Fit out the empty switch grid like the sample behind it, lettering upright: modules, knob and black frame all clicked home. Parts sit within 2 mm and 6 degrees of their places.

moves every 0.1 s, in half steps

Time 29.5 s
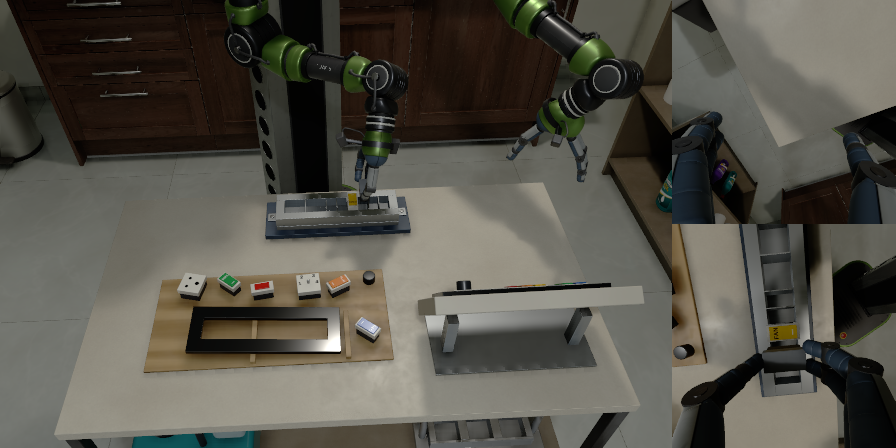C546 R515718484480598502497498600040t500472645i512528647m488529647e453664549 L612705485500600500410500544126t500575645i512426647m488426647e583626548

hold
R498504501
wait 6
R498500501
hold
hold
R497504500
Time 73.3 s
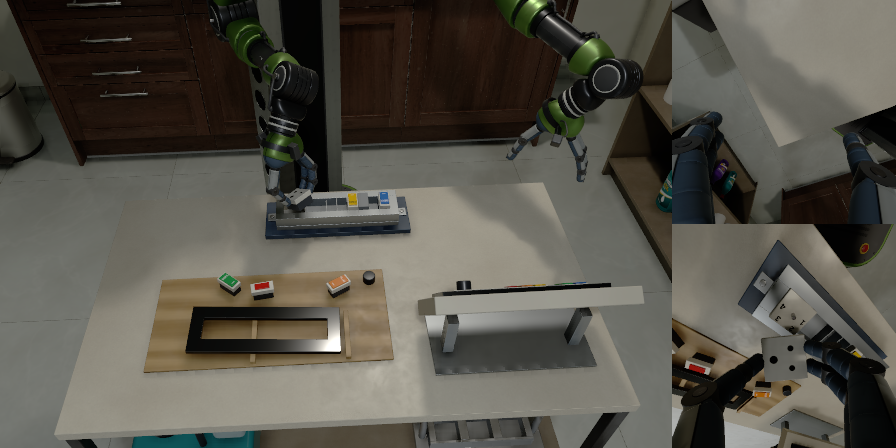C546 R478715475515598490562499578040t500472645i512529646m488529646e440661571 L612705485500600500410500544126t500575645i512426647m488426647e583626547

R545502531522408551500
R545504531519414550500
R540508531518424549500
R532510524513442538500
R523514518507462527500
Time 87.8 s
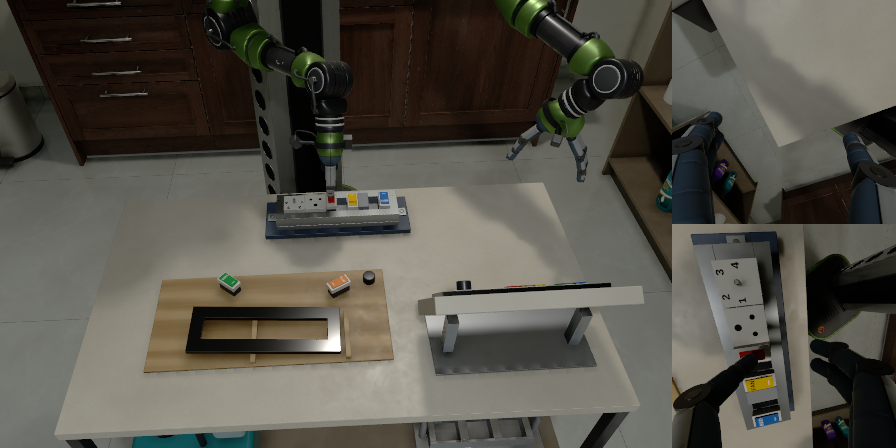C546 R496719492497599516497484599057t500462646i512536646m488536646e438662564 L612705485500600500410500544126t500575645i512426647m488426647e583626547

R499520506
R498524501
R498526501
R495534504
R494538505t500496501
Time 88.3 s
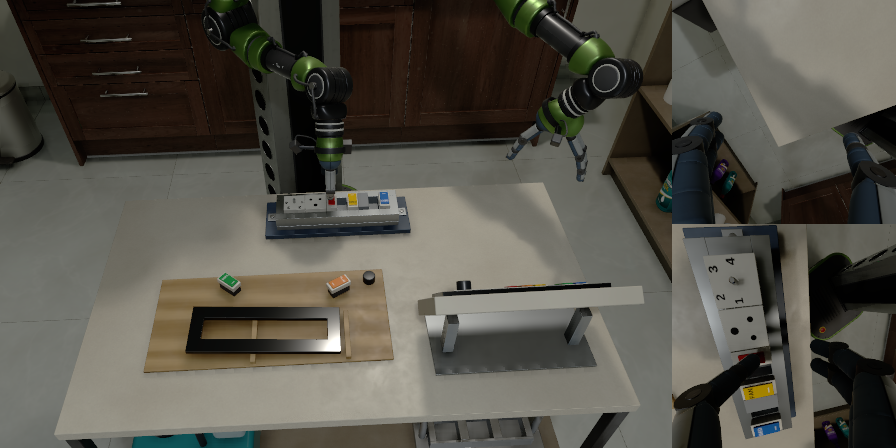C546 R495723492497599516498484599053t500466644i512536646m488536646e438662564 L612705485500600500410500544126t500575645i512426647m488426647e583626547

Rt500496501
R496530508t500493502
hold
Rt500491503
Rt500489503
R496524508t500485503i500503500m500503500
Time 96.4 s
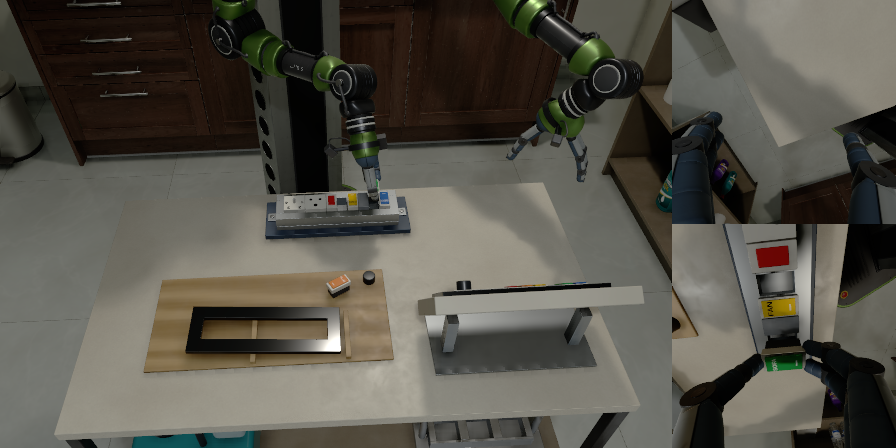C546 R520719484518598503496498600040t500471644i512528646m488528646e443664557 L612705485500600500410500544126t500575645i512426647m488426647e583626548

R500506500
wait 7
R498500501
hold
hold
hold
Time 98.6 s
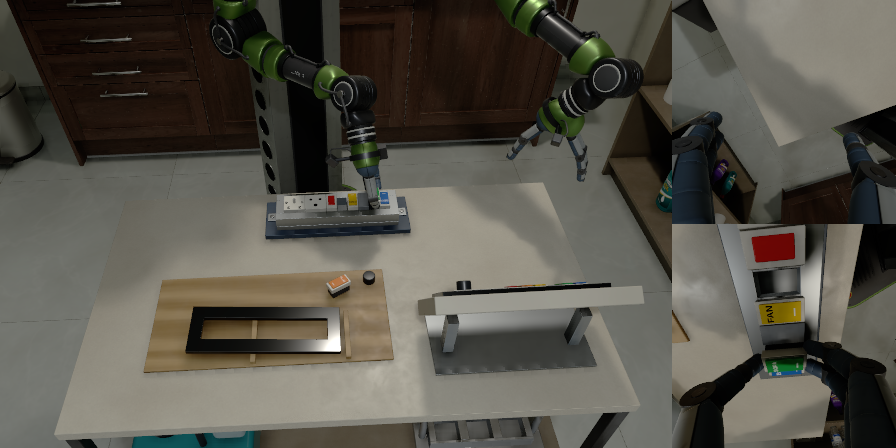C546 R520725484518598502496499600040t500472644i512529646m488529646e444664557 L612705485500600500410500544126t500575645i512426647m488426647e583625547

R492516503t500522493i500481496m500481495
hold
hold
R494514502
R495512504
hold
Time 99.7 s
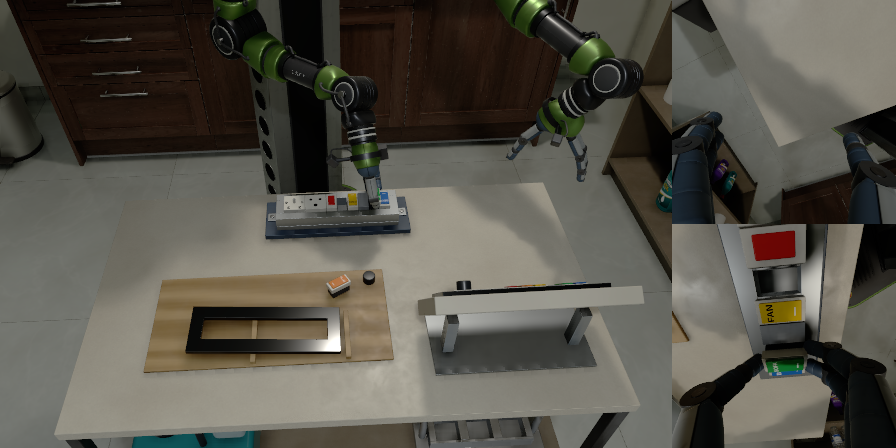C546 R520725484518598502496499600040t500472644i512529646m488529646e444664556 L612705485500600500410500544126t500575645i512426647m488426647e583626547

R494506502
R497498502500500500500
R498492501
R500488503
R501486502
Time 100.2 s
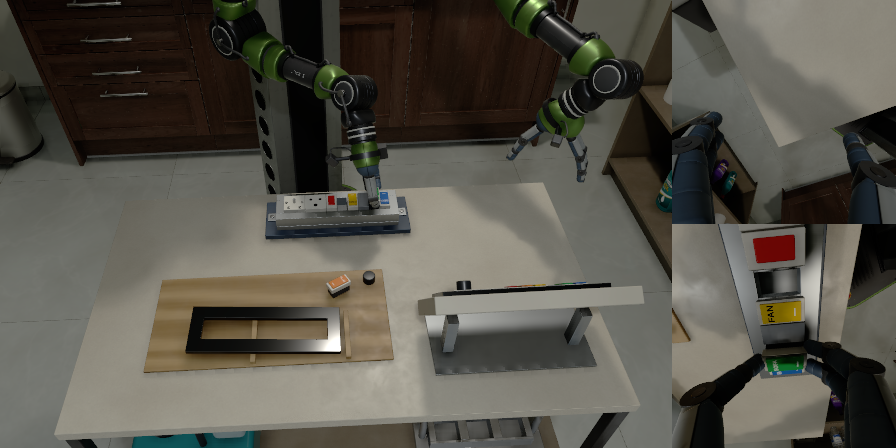C546 R520724484518598502496499600040t500472644i512529647m488529646e444664557 L612705484500600500410500544126t500575645i512426647m488426647e583626547

R500486503
R500488503
hold
hold
hold
R498498501
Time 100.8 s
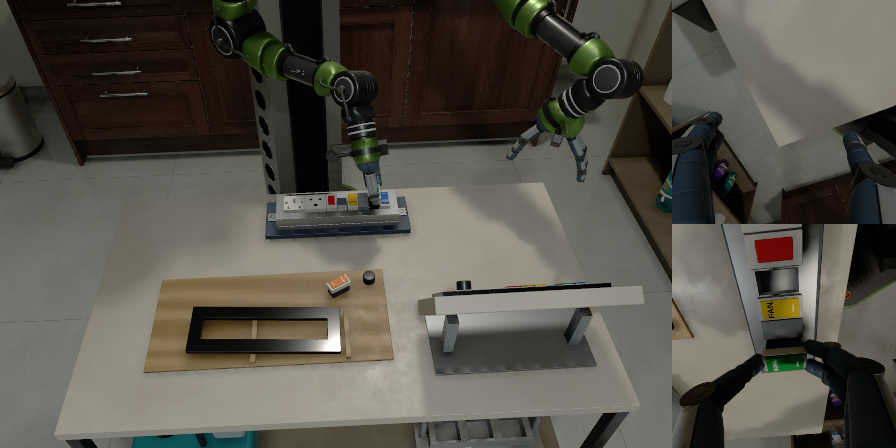C546 R520722484518598502496499600040t500472644i512529647m488529646e444664557 L612705485500600500410500544126t500575645i512426647m488426647e583626548

hold
hold
R497500502
R496502501500500497500
R496504501
R496506501500500497500
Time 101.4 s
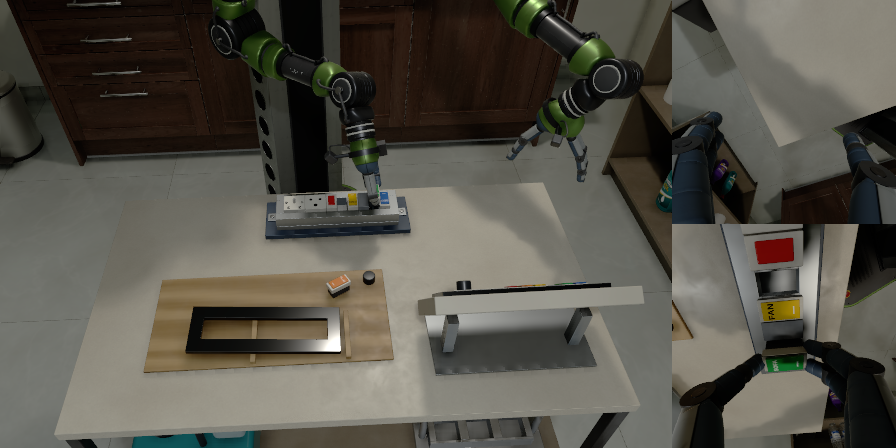C546 R520723484519598502496499600040t500472644i512529647m488529646e443664557 L612705485500600500410500544126t500575645i512426647m488426647e583626548

R497510502
R498514501
R498520501
R498522501
R497518502
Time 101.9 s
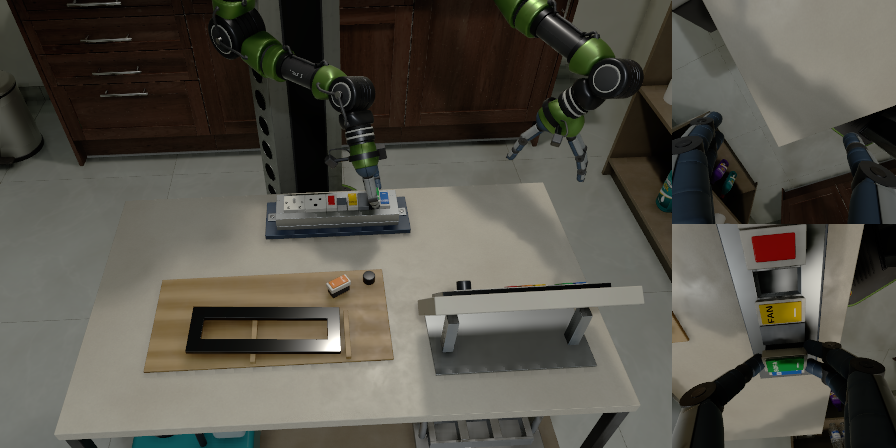C546 R520725484520598502495499600040t500472644i512529646m488529646e443664557 L612705485500600500410500544126t500575645i512426647m488426647e583626548

hold
hold
hold
R497512502
R497510502
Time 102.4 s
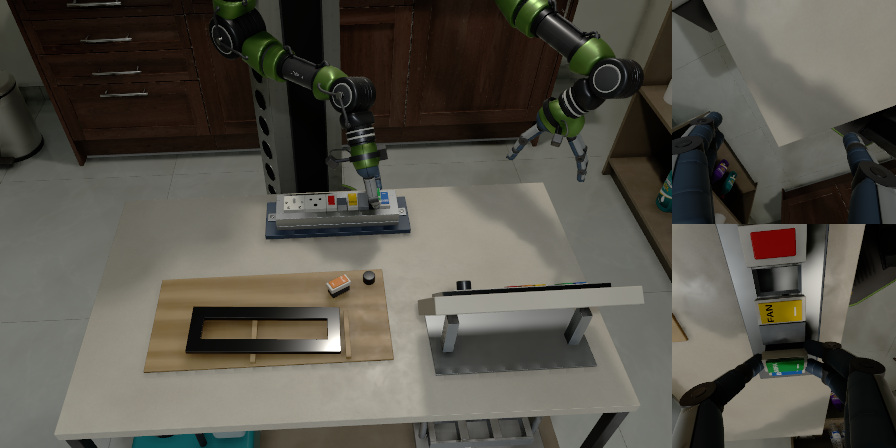C546 R521726484520598502496499600040t500472644i512529646m488529646e444664557 L612705485500600500410500544126t500575645i512426647m488426647e583626547

R497510502
R497512502
hold
R492512503
hold
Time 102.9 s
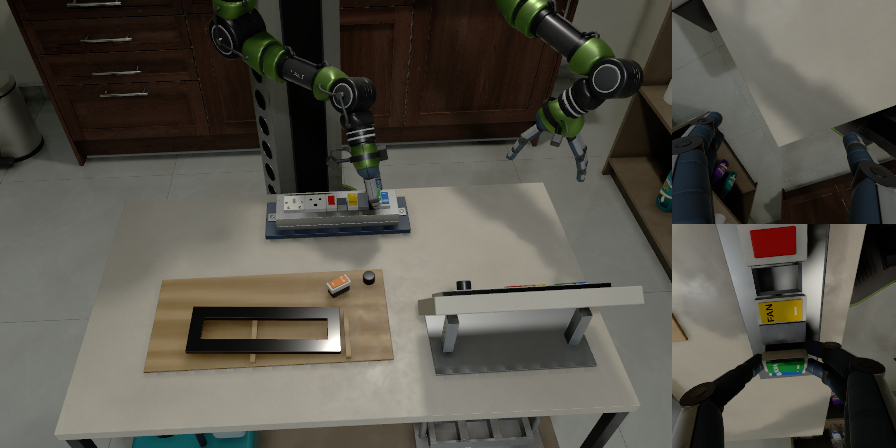C546 R521726484520598502496499600040t500473644i512529646m488529646e444664557 L612705485500600500410500544126t500575645i512426647m488426647e583626547

hold
R497502502
R498494501
R498486501
R498480501t500521494i500480494
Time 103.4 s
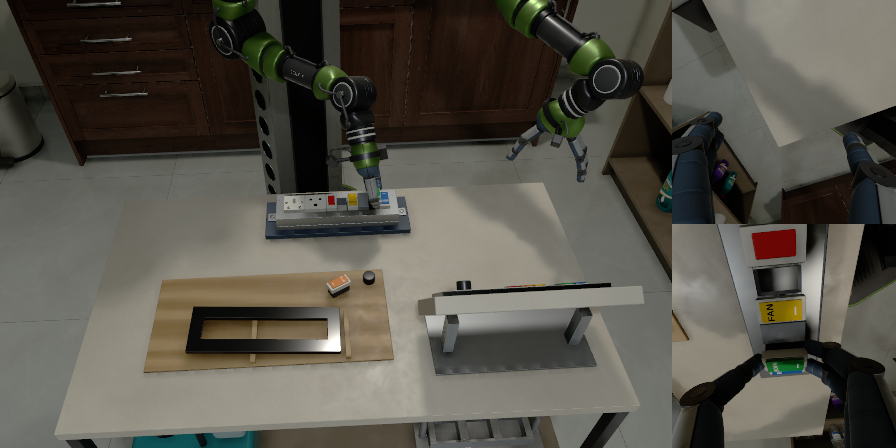C546 R521725484519598502496499600040t500472644i512529647m488529646e444664557 L612705484500600500410500544126t500575645i512426647m488426647e583626547

R497476502
R497478502
R497482502
R497488502
hold
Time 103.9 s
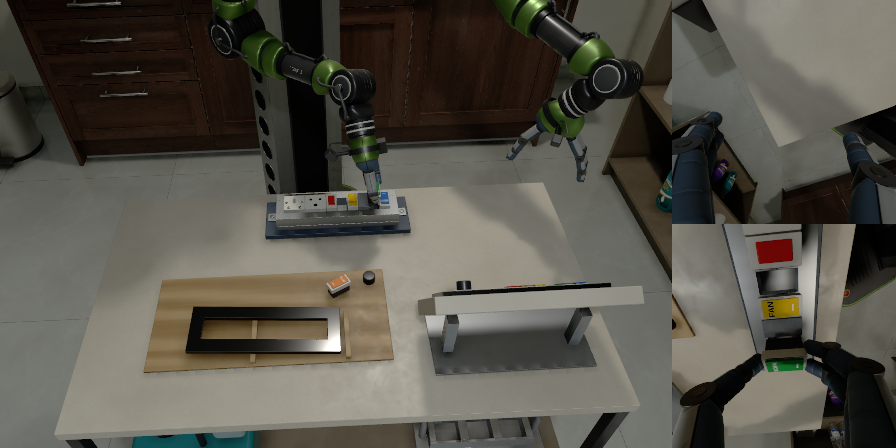C546 R520721484519598502496499600040t500472644i512529647m488529646e443664557 L612705485500600500410500544126t500575645i512426647m488426647e583626548

R498496501
hold
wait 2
R501502502498500497500
R501504502494500495500
R500508503494502492500
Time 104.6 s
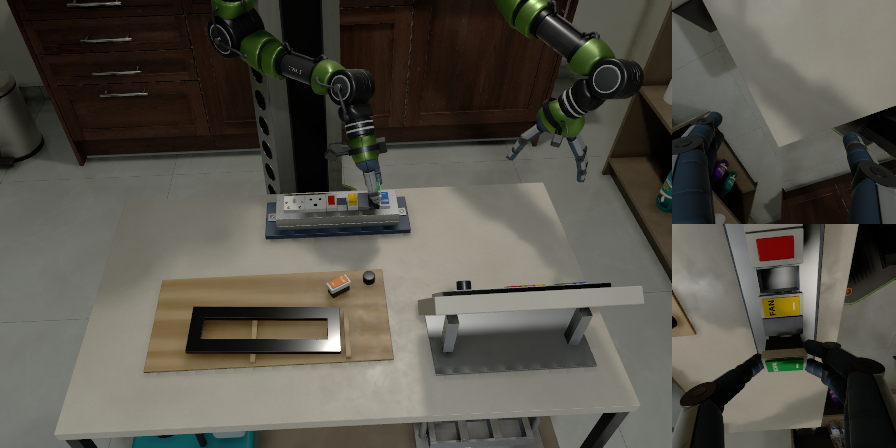C546 R520721484521598500496501600040t500472644i512529647m488529646e443664558 L612705485500600500410500544126t500575645i512426647m488426647e583626548

R500510503497502492500
R500512503500500493500
R501512502499500496500
R501512502499500496500
R498510501499500496500
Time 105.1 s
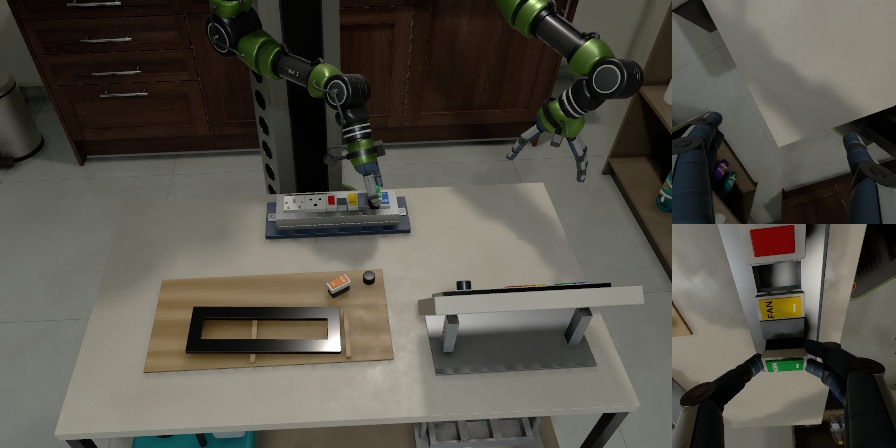C546 R521724484525597500496502600040t500472644i512529647m488529646e441663559 L612705485500600500410500544126t500575645i512426647m488426647e583626548

R498508501501500494500
R497506502500500493500
R497506502500500490500
R494506502499500486500
R493506500500500483500
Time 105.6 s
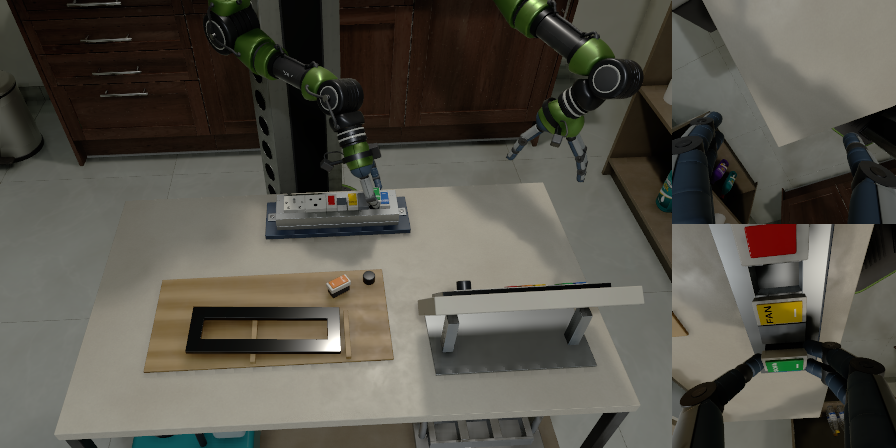C546 R520725484531595500496501600040t500472644i512529646m488529646e440663561 L612705485500600500410500544126t500575645i512426647m488426647e583626547

R491506501499500481500
R491504501500500483500
R491506501499500488500
R496506501500500493500
R496508501
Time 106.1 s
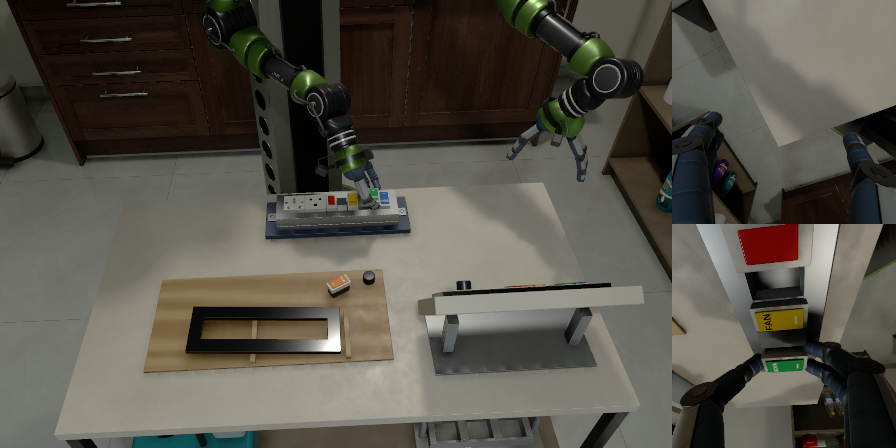C546 R520726484542591500497502600040t500472644i512529646m488529646e438662565 L612705485500600500410500544126t500575645i512426647m488426647e583626547

R497508500
R497508500
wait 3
R496506501
R496504501
hold
R496506501
R496508501
R496510501
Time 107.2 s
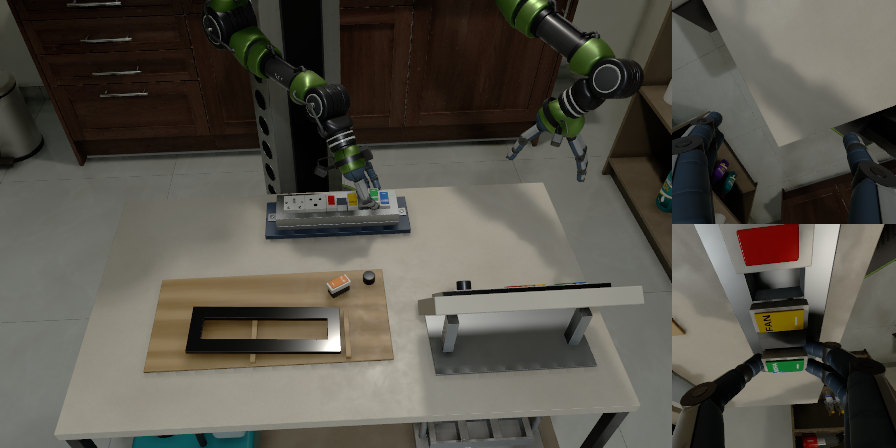C546 R519726484542591500497502600040t500472644i512529646m488529646e438662565 L612705485500600500410500544126t500575645i512426647m488426647e583626547

R496512501
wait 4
R496506501
R496500501
hold
hold
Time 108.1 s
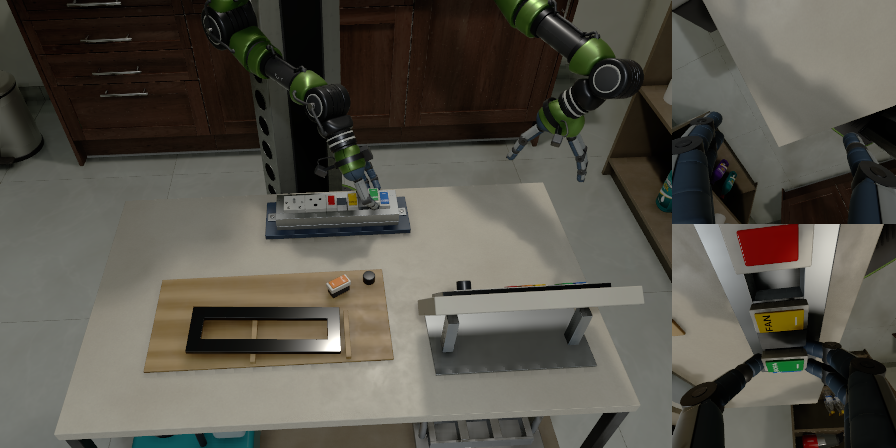C546 R519726484542591500497501600040t500472644i512529646m488529646e438662565 L612705485500600500410500544126t500575645i512426647m488426647e583626547

R498500501
hold
hold
R497500500t500516496i500485496m500486497
Rt500506499i500495499m500495499
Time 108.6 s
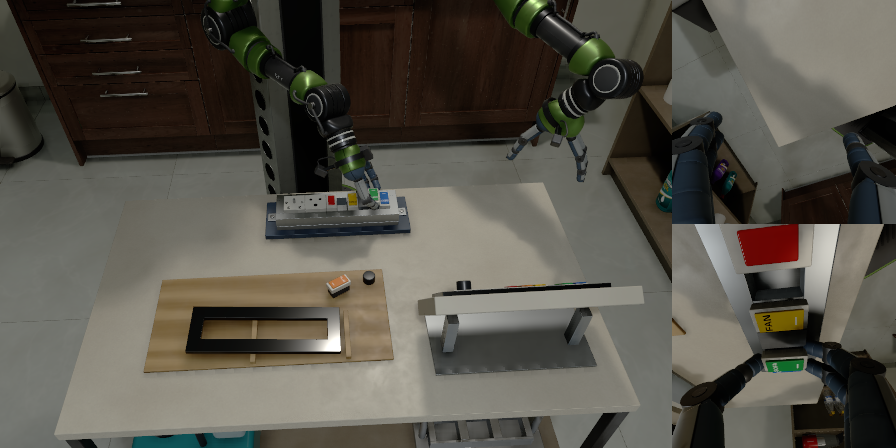C546 R519726484542591500497501600040t500472644i512529646m488529647e438662565 L612705485500600500410500544126t500575645i512426647m488426647e583626547

Rt500499500i500501500m500501500
Rt500498500i500502500m500502500
Rt500497500i500503500m500503500
Rt500496500i500503500m500504500
Rt500494500i500505500m500505500
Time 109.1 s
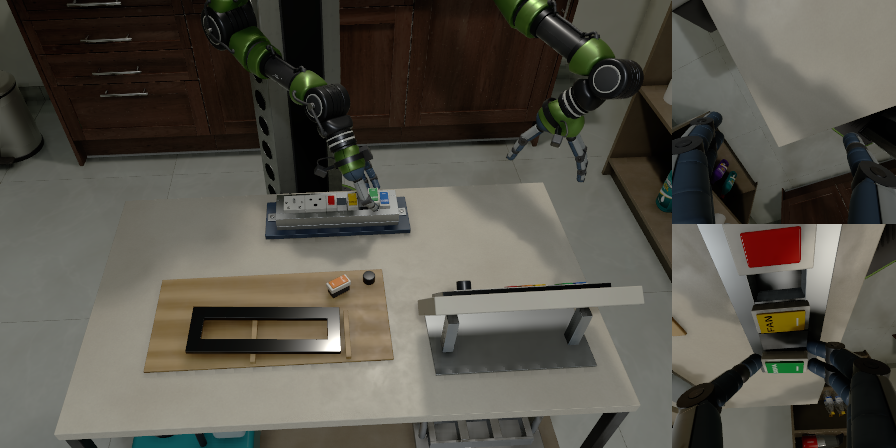C546 R519726484542591500496502600049t500468644i512533646m488534647e438662565 L612705485500600500410500544126t500575645i512426647m488426647e583626547

Rt500495501i500506500
Rt500496501m500502500
Ri500505501
R500498503
hold
R500498503
R498486501i500501500
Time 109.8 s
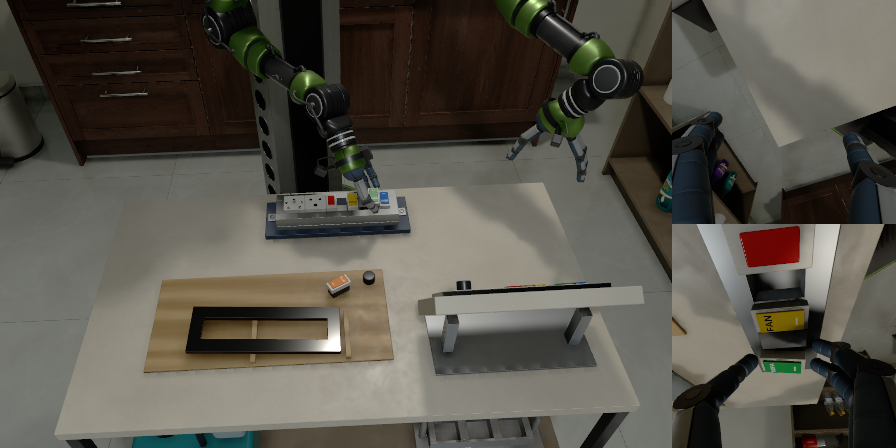C546 R519726484542591500496502600058t500463645i512539647m488536647e438662565 L612705485500600500410500544126t500575645i512426647m488426647e583626547

R500472503501500502500
R501456509508498511500i500498500
R506452518515498521500i500497500
R507460537522496531500
R508478551526496536500
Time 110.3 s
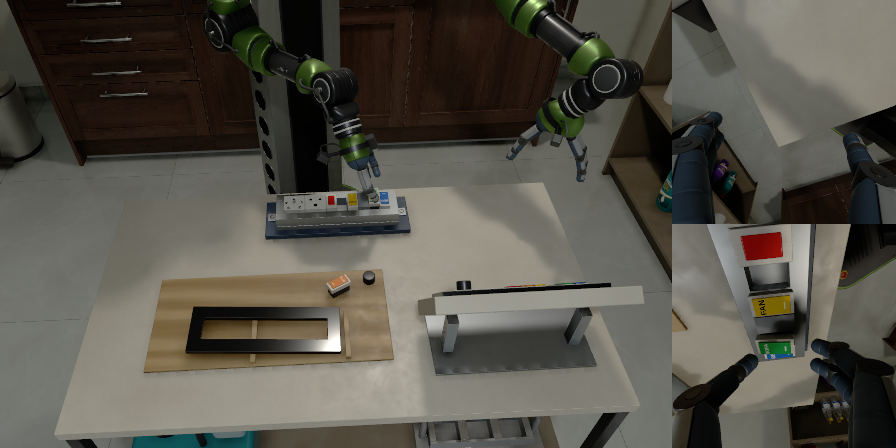C546 R520719487532594507496494600057t500463645i512537647m488536647e440663562 L612705485500600500410500544126t500575645i512426647m488426647e583626547

R505494548521496529500
R503506535516498518500
R500514517
R499520506
R498528501501500502500
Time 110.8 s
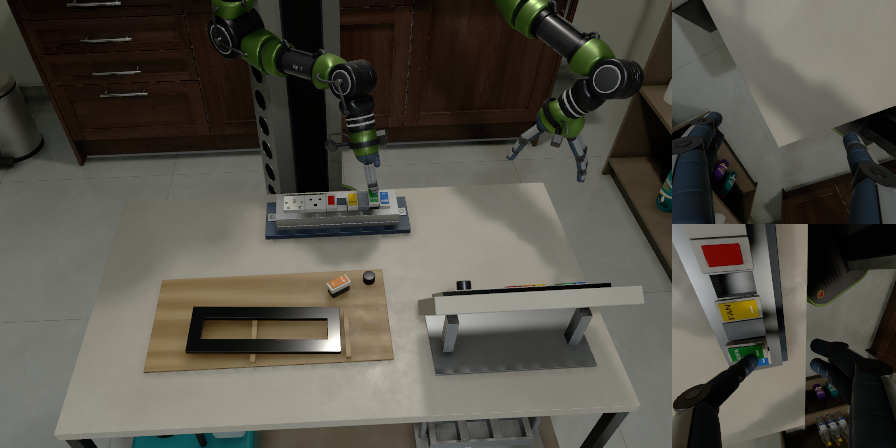C546 R520719493519597517495483599056t500463645i512537647m488536647e443664557 L612705485500600500410500544126t500575645i512426647m488426647e583626548

R497538502
R497542502t500498501
R495540504
R492532503t500495501
R492530506t500492502
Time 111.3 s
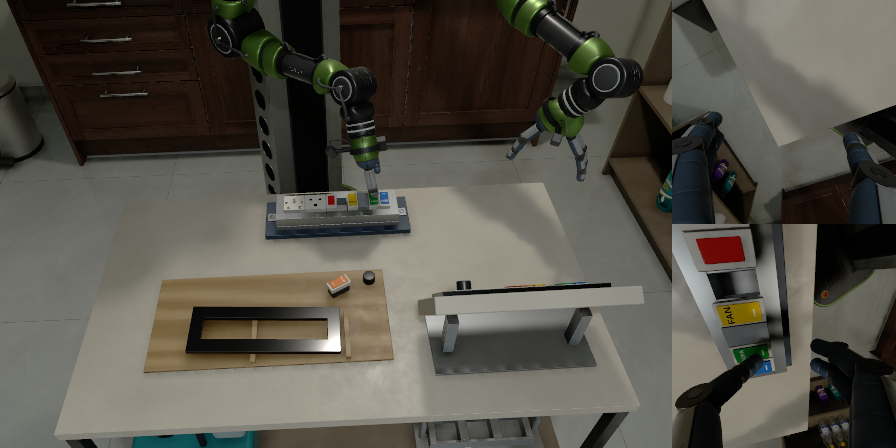C546 R520723493519597515495486599051t500469644i512537647m488536647e443663557 L612705485500600500410500544126t500575645i512426647m488426647e583625547

R493530508t500490503
Rt500488503
Rt500487503
R493524508t500483503i500502499m500502500
R495506506t500479503i500504499m500504500
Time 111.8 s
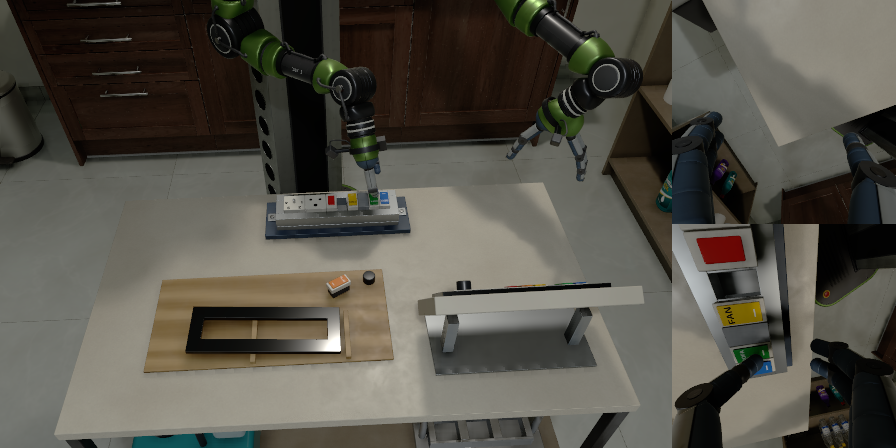C546 R520723493519597514495487599051t500469644i512537647m488536647e443664557 L612705485500600500410500544126t500575645i512426647m488426647e584625547

R496486505t500477503
R494474499509510496500t500477502i500502500
R493468488508524487500t500481500
R487470475510550476500t500501499
R481476467509572471500t500511499
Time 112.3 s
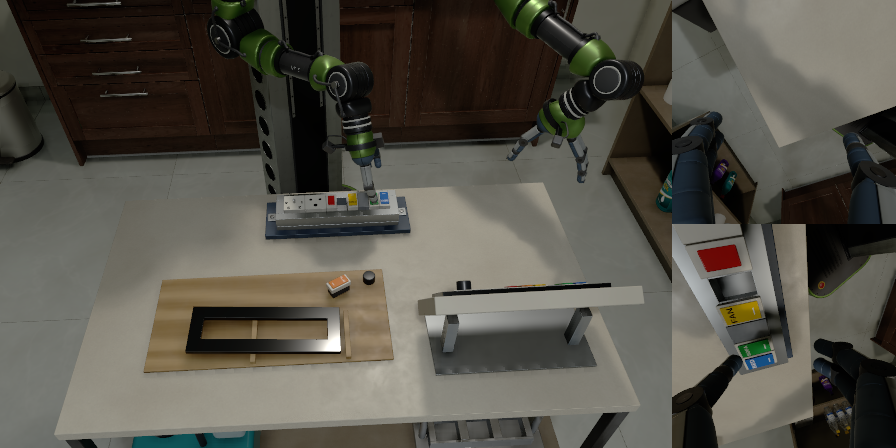C546 R520719491526595516507481598077t500446646i512540646m488540647e442664558 L612706484500600500410500544126t500575645i512426647m488426647e583626547

R476486460508592470500t500512499
R479492458506600474500
R481496457506604478500t500504500
R482498459507606482500
R482498459508608487500
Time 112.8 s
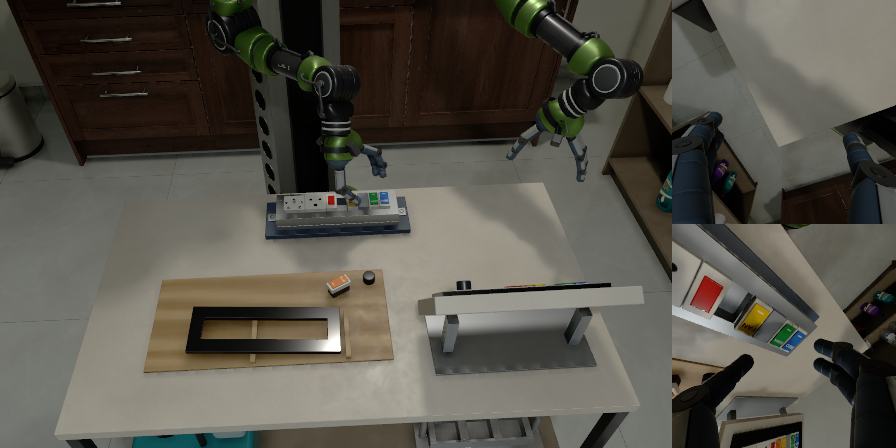C546 R516717482548587493566469569065t500458645i512540646m488540647e441663561 L612705485500600500410500544126t500575645i512426647m488426647e583626547

R483500460509608489500
R486500461512608489500
R486500461515608487500
R487500458517606483500
R484500455519604479500
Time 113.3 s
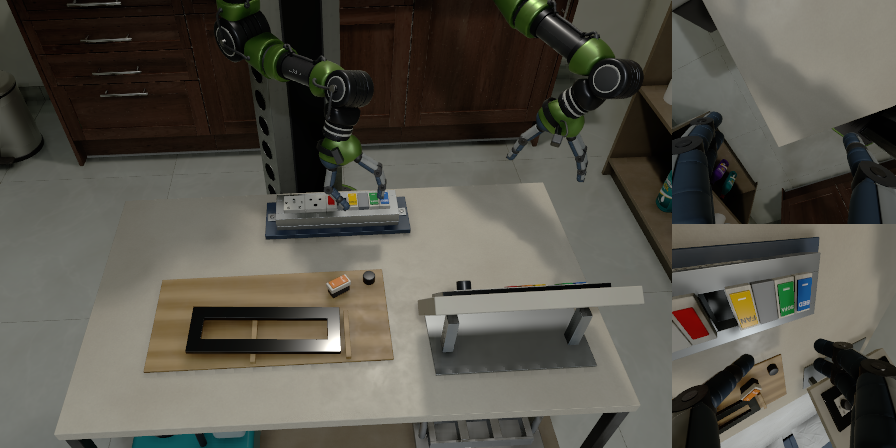C546 R513717472539585465591458497064t500459645i512540646m488540647e448664554 L612705485500600500410500544126t500575645i512426647m488426647e583626548

R482502451523600471500
R480502448526598464500
R479500444527596458500
R478500442525596457500
R476502440526594454500
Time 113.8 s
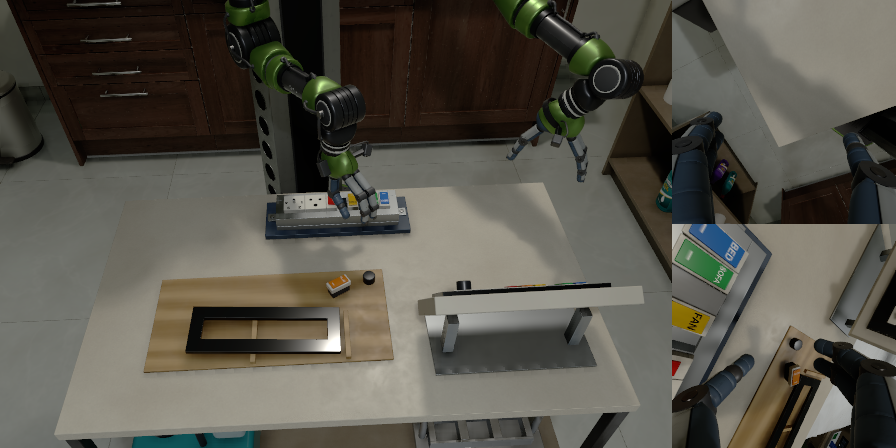C546 R509717460530584455550446432064t500459645i512540646m488540647e454664546 L612705485500600500410500544126t500575645i512426647m488426647e583626548

R476502440526594451500
R475502439524592448500
R477502438521592447500
R477504438522594452500
R477506438525596457500
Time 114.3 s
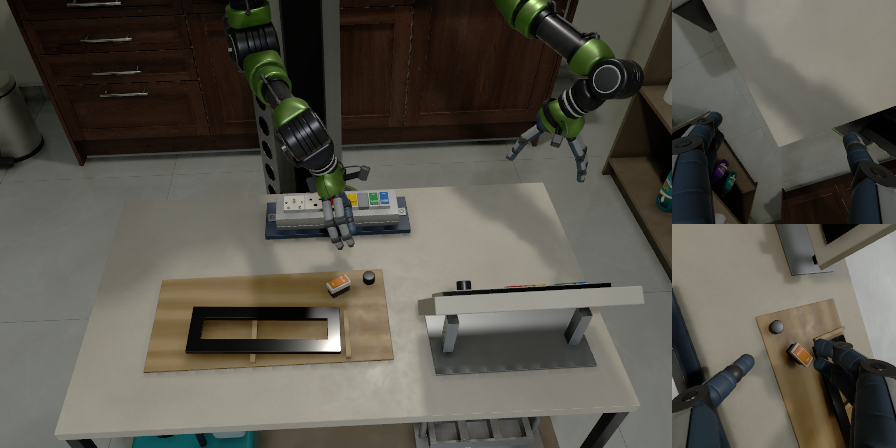C546 R504718446528582450473457414064t500459645i512540646m488540647e455664540 L612705485500600500410500544126t500575645i512426647m488426647e583626548

R477510435535594467500
R478516437545590477500
R484520440555578487500
R485526449560564494500
R490526465552544497500
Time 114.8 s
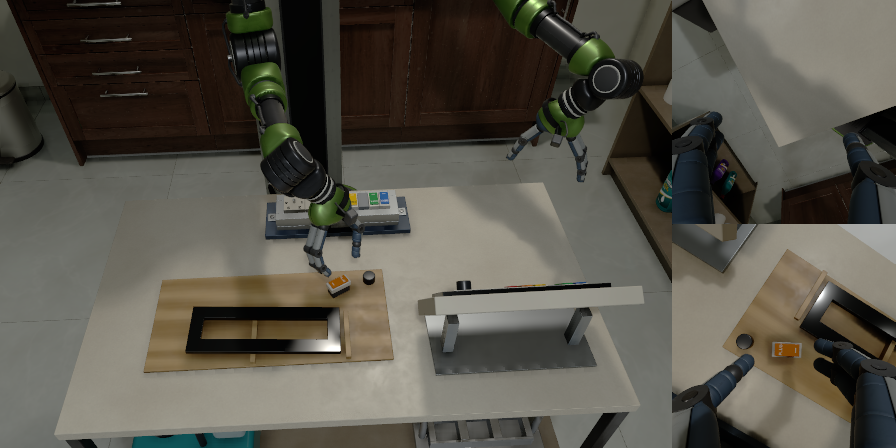C546 R500723433513594468420491441064t500459645i512540646m488540647e457660524 L612705485500600500410500544126t500575645i512426647m488426647e583626548

R493524483538528502500
R498518497521514502500
R498516501
R500512503
R500508503
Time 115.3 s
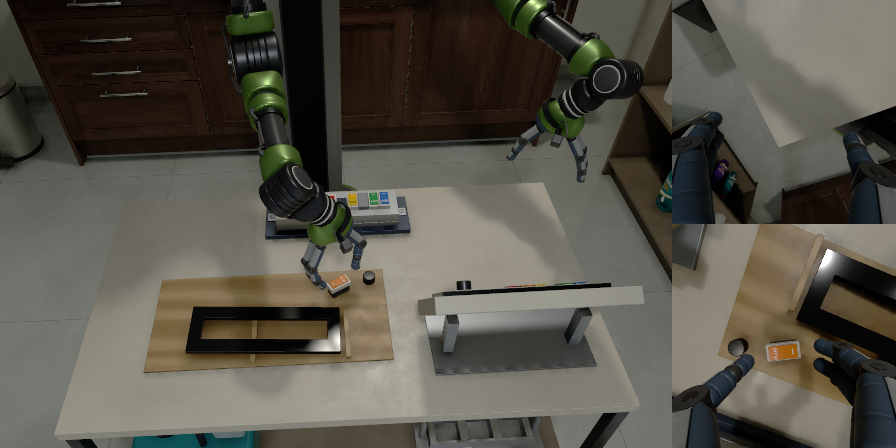C546 R499727430509598483413500451064t500459645i512540646m488540647e459656514 L612705484500600500410500544126t500575645i512426647m488426647e583626548

hold
hold
hold
hold
hold
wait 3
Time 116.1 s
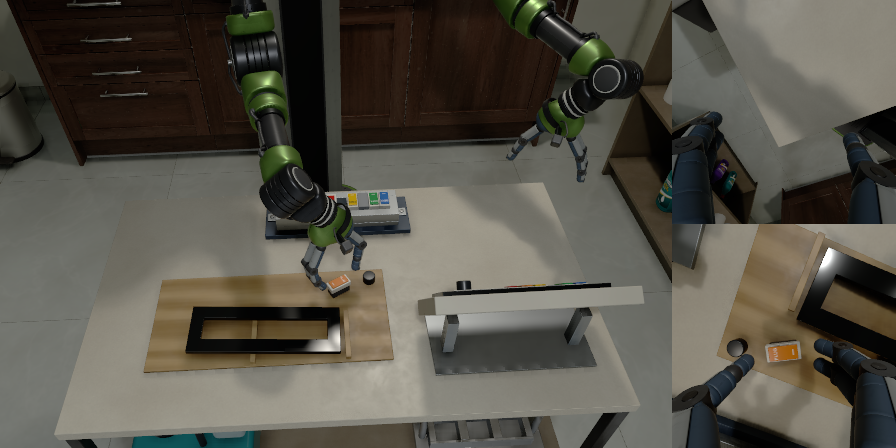C546 R499728430509598483413500451064t500459645i512540646m488540647e459656514 L612705485500600500410500544126t500575645i512426647m488426647e583626548

hold
R501514504500496500500t500505500i500495500m500495500
R501530504503494500500
R501538504t500505500i500495500m500495500
R501534502t500505500i500495500m500495500
R501522502t500505500i500495500m500495500
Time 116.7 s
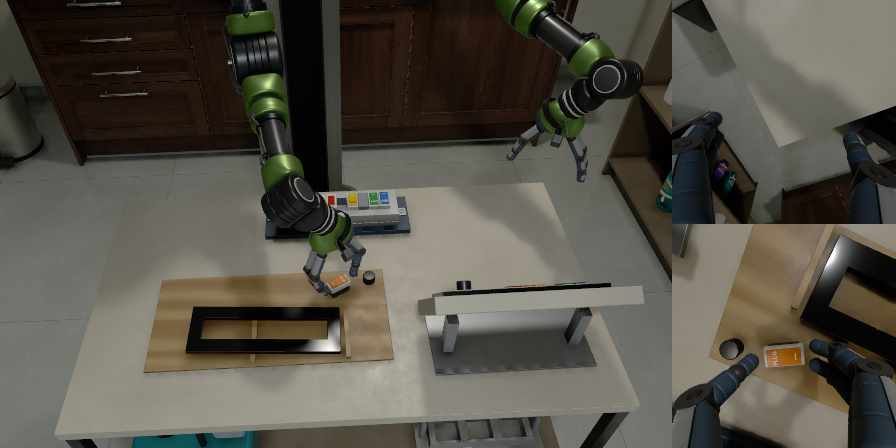C546 R500734431510598485414500448053t500464646i512535646m488534647e460655512 L612705484500600500410500544126t500575645i512426647m488426647e583626548

Rt500505500i500495500m500495500
Rt500505500i500495500m500495500
R500498503t500505500i500495500m500495500
Rt500501500i500495500m500499500
Rt500505498i500497499m500496499
